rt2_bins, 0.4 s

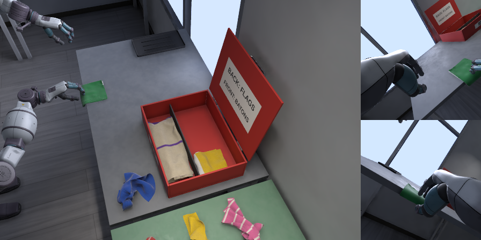R 711 16 5, 71 0 -70, 70 0 71, 34, tips 21 31 153, 30 84 154, 6 87 154. L 721 239 203, 33 -8 -94, -90 26 -34, 29, tips 21 -33 153, 30 -83 155, 6 -83 154. Base. Camera 844 -1278 1254, 21 59 -78, 94 -33 0

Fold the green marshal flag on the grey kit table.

0 133 128 128 128 85 128 203 128 130 128 128 125 128 128 124 128 128 128 128 128 128 128 192 128 128 128 128 128 128 128 128 128 128 128 128
